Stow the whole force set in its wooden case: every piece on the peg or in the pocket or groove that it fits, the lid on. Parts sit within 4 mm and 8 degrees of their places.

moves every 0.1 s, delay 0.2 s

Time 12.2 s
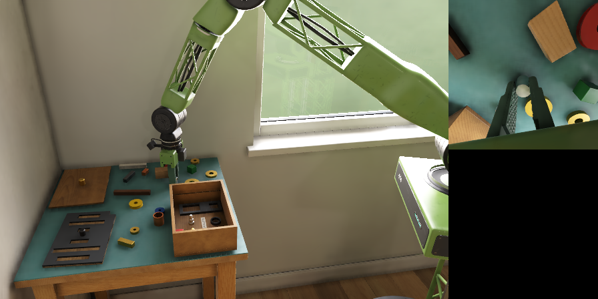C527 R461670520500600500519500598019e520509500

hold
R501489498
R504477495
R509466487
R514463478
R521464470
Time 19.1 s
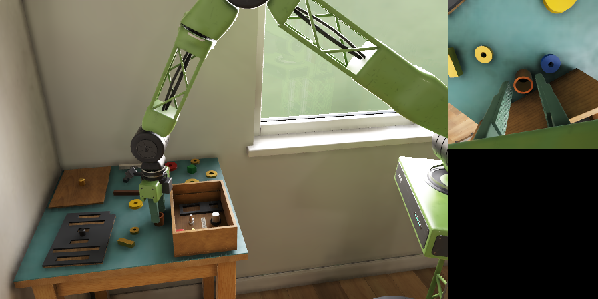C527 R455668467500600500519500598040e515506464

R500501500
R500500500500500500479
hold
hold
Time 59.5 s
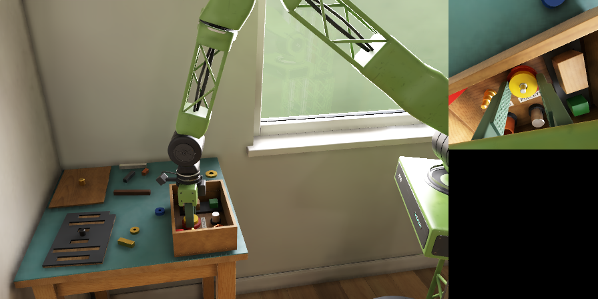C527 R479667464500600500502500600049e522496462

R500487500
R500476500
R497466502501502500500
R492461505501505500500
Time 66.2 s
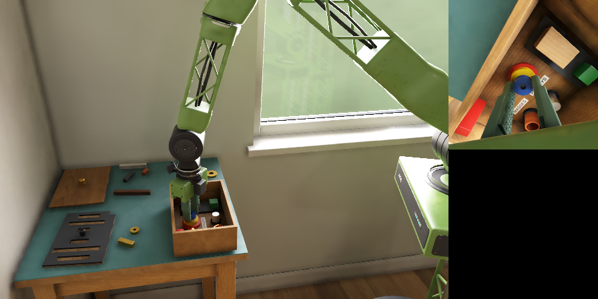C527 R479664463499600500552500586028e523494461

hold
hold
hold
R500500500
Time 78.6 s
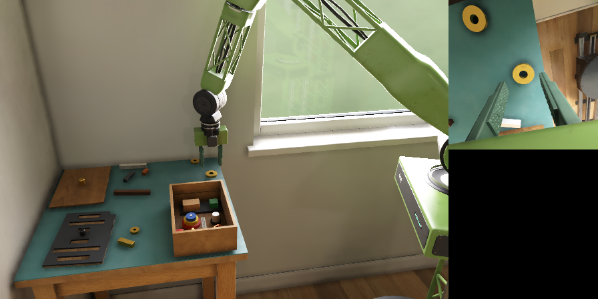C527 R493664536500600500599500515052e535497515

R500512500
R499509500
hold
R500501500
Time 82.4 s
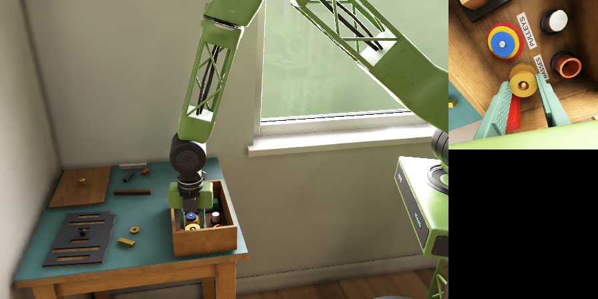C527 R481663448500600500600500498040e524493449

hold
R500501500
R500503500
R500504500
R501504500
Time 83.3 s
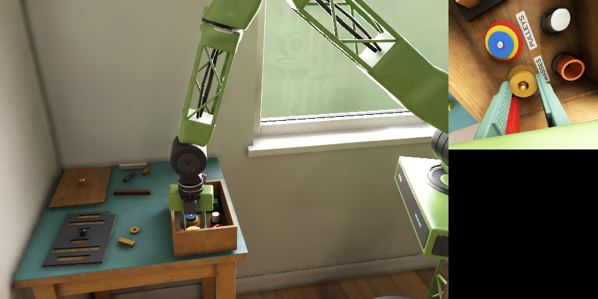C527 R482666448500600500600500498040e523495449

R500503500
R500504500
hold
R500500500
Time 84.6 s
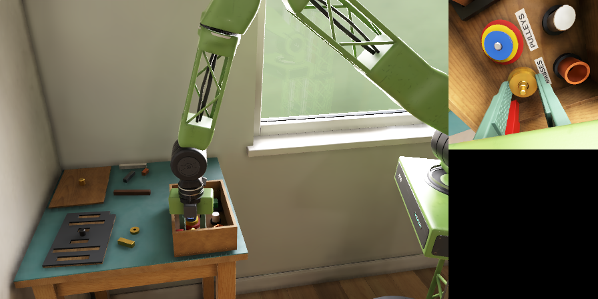C527 R482668448500600500600500498044e522496449

R500499500
R500491500
R500479500
R500468500
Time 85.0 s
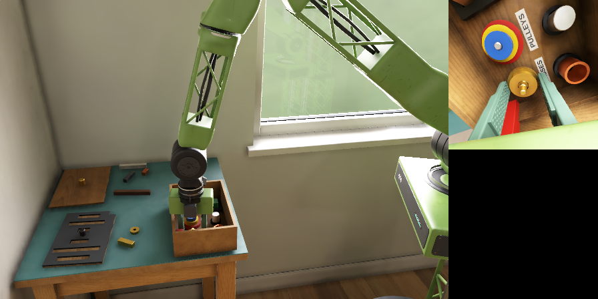C527 R481666448500600500600500498048e523495449

R500462501
R500466507
R499476515501500500500
R497486529502500500500
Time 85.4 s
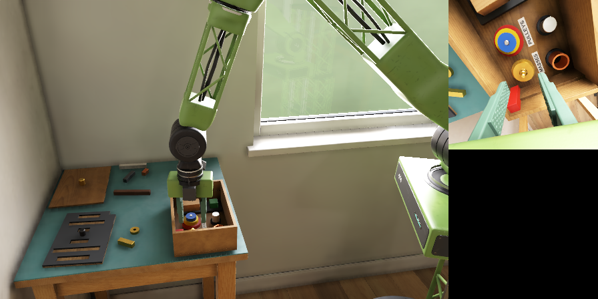C527 R482651449500600500600500498048e532484450

R497492542502500500500
R497496551502500500500
R497498553503500500500
R497499554503500500500
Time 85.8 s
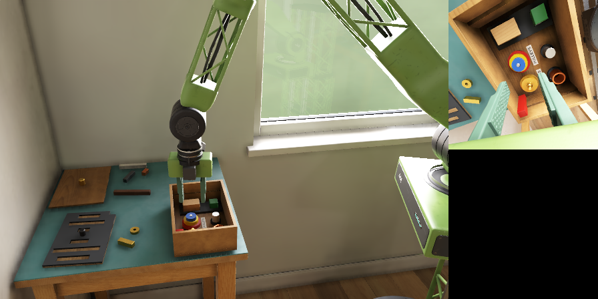C527 R481647466500600503600500498048e535481461

R496500555503500500496
R496502555
R497502554502500500500
R497503555503500500500
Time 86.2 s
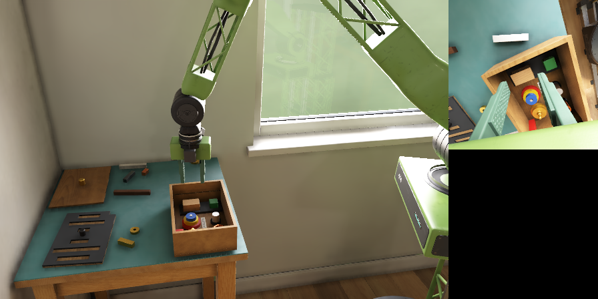C527 R479647490500600506600500498044e535483477

R497503555503500500500
R496504554502500500500
R497505554502500500500
R496507554503500500500
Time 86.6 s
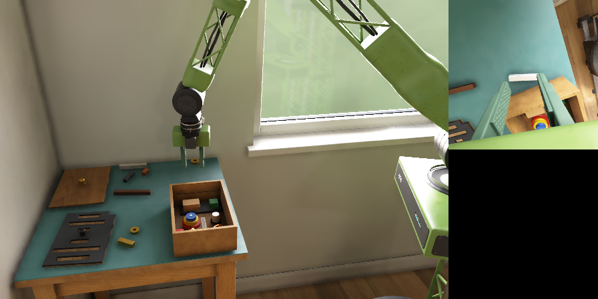C527 R479648515500600509600500498044e535486492

R497508554503500500500
R497509554503500500500
R497511554503500501500
R496514550503500501500
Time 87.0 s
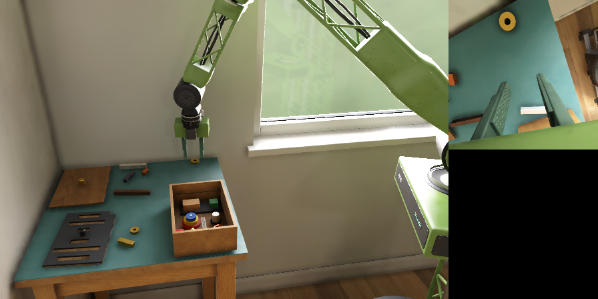C527 R478652539501599513600499498044e535492506

R497516545503500500500
R497517532
R498516519502500500500
R499511509
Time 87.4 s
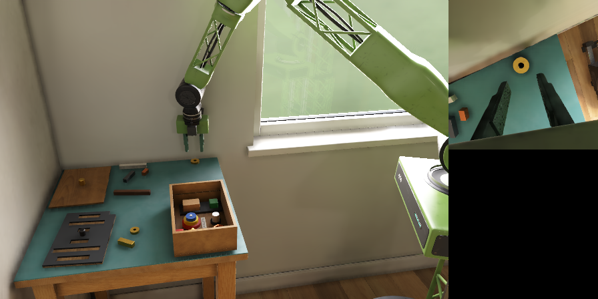C527 R477659558501599516600500498044e534500519

hold
hold
hold
R501510499
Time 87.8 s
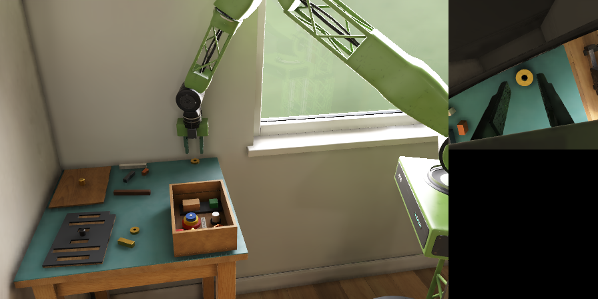C527 R476661561501599517600500498044e533503520

R501520499
R500522499
R500516500
R500510500
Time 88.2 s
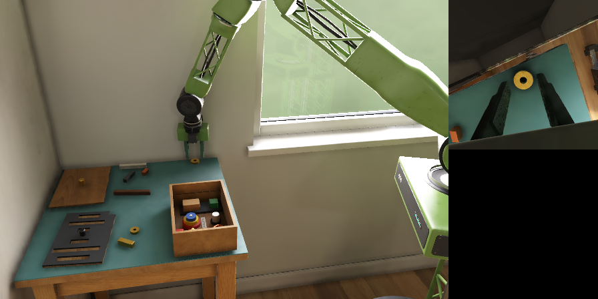C527 R476668560501599517600500498044e530507521

R500508500
hold
R500501500
hold
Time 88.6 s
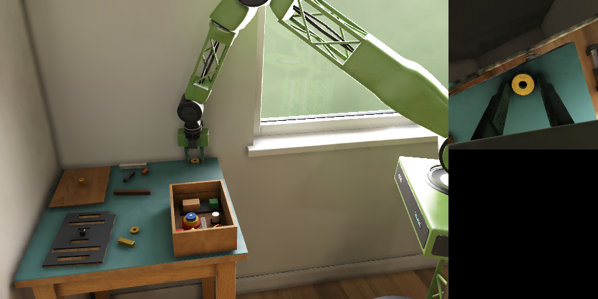C527 R477671560501599517600500498044e529510522

R500500500500500500479
hold
hold
hold
hold
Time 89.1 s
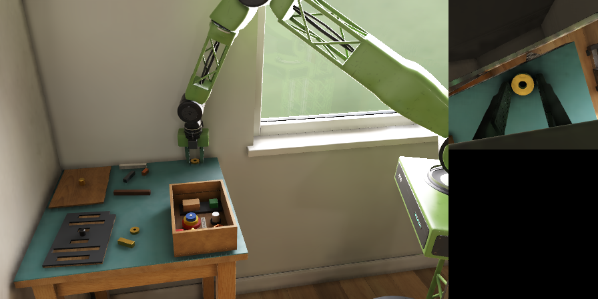C527 R477671560501599517600500498033e529510522

hold
hold
hold
R500493492500501500500
R501485482500503500500
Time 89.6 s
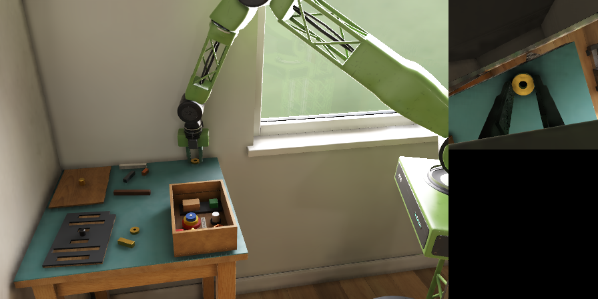C527 R477671560501599517600500498032e529510522

R502479469500504500500
R503479460500504500500
R503478453500504500500
R503479451500504500500
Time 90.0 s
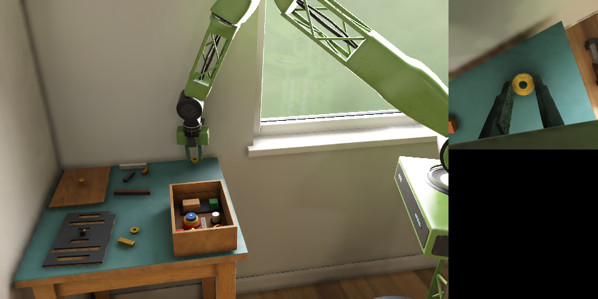C527 R477664548501598517600500493032e530501512

R503481450500505499500
R504483449500504499500
R503484449499504500500
R503484449499504500500
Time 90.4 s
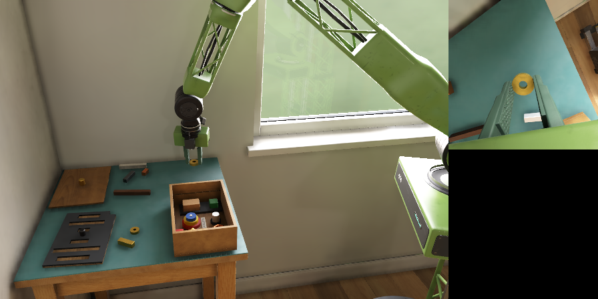C527 R478655525503598518599500486032e531492496

R503486449499504500500
R503487448500504500500
R504488448500504499500
R503490447500504499500
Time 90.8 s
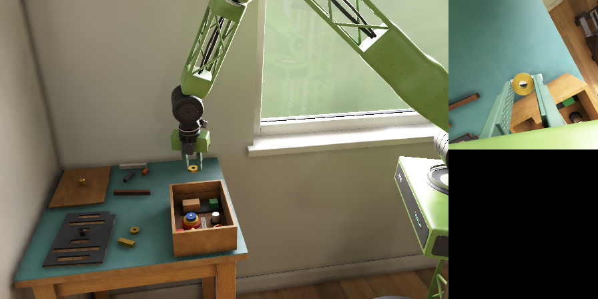C527 R479648502503598517598501480032e533485480

R502492447499504500500
R503494447499504500500
R504498447500504500500
R504502447500504500500
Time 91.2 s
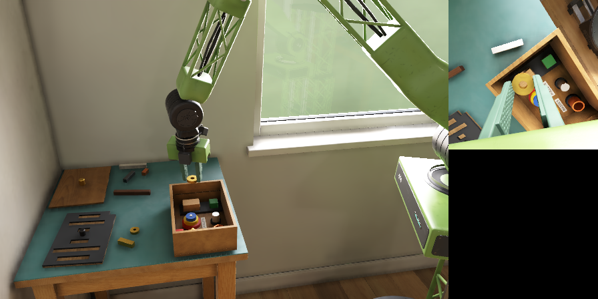C527 R480645479504598517597500474032e534482464

R503508449500504500500
R502514453499505500500
R502522462499504500500
R502527474500503500500
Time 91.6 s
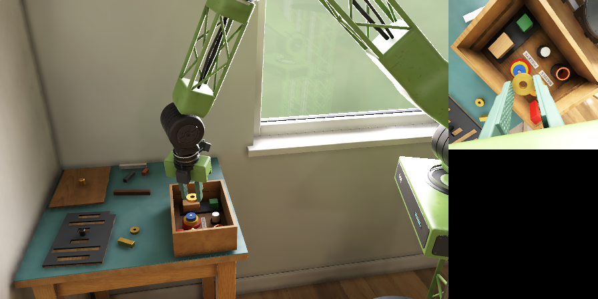C527 R481648456506598517594500467032e532484448

R501526485500502500500
R500521493
R500511498499501500500
hold
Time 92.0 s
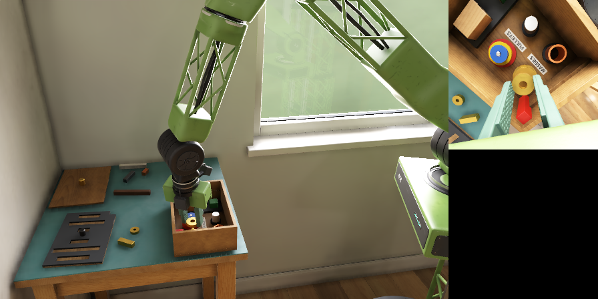C527 R482659448506598517593500464032e526491442

hold
hold
hold
R500502500
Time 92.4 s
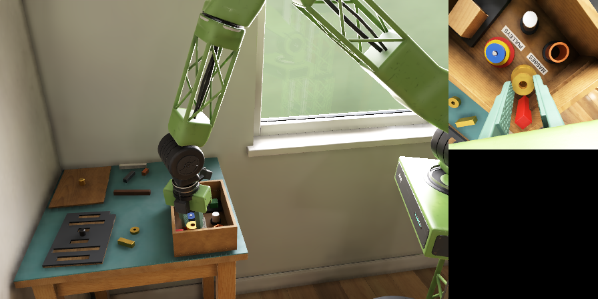C527 R482660448507598516593500464032e525492442

R500503500
R500504500
R501504500
R500505500
R500505500
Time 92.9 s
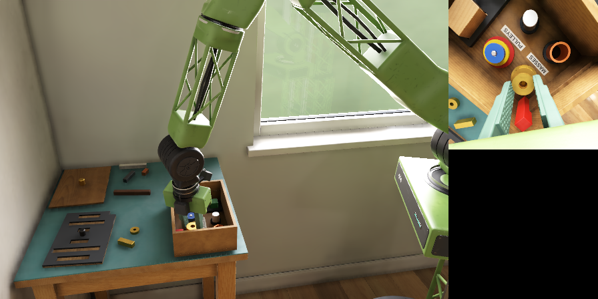C527 R482661448507598516593500464032e524493442

R500504500
R500504500
R500505500
R500505500
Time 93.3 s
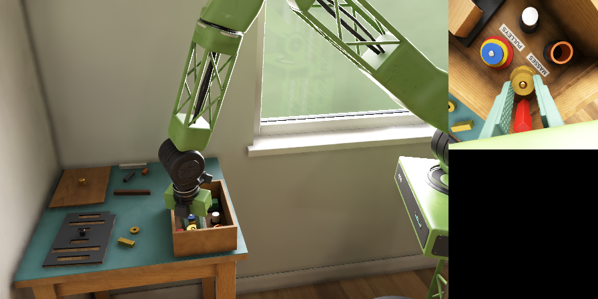C527 R482663448507598516593500464032e523495442

R500504500
R500503500
R500502500
hold
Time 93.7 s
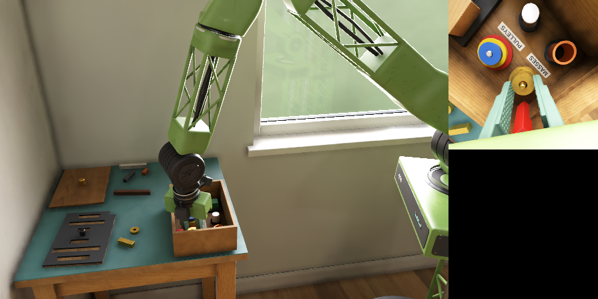C527 R482665448507598516593500464032e522496442

hold
R500501500500500501510
R500501500500500501508
hold
hold
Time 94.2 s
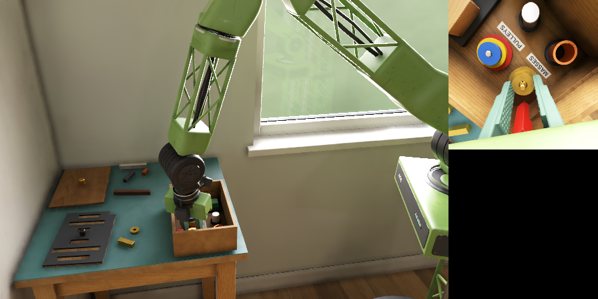C527 R482666448506599516593500464038e522496442

R500494500
R500484500
R500471500
R499462500
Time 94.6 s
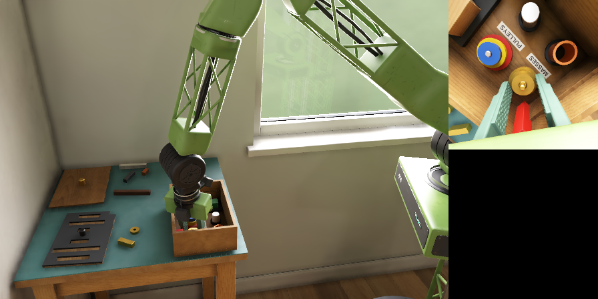C527 R482664448506599516593500464040e524494442

R493461501499500500500
R486466503498500500500
R476476505497500501500
R466485507496500501500
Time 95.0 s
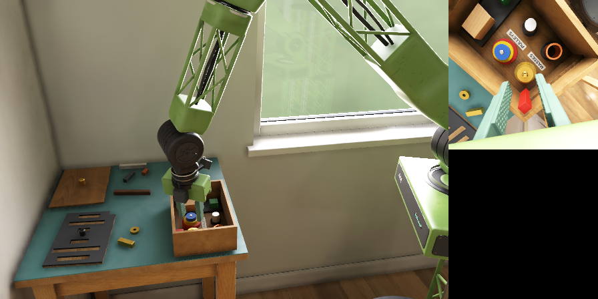C527 R480648448505599515593500464040e533484444

R459496510496500501496
R453506511496500502500
R452513510496500502500
R453521510496500502500
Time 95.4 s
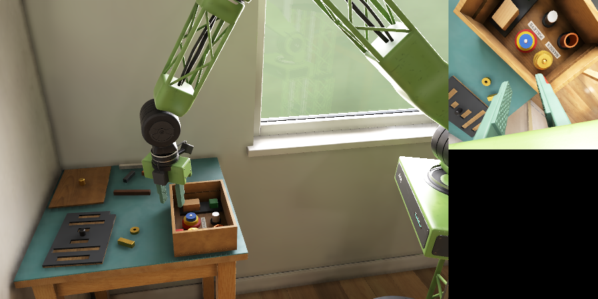C527 R464643452504599509593500464036e528488450

R458527509496500502500
R466531508496500502500
R476530506497500502500
R486525503498500502500
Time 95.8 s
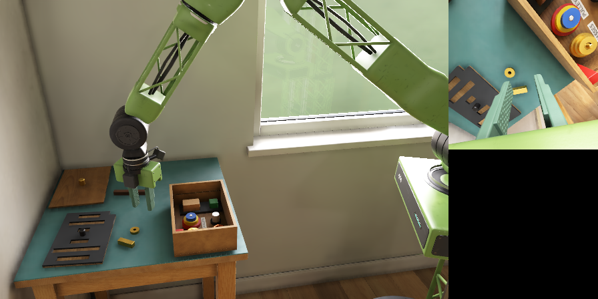C527 R444652457502600503593499464036e517503455

R494516500
R498507500
hold
hold
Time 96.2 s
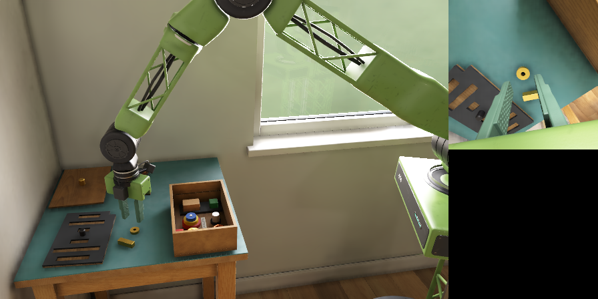C527 R439662458500600501593500464036e512509457

hold
R501510500499500500500
R501520500
R500522500
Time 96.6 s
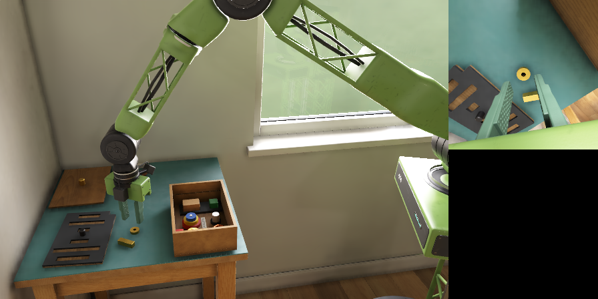C527 R439662458500600501593500464036e512510457

R500517500
R500512500
R500508500
R500503500
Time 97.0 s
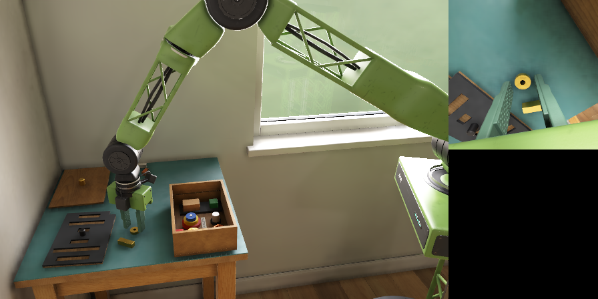C527 R439671458500600500593500464036e509515457

hold
R500501500500500500479
hold
hold
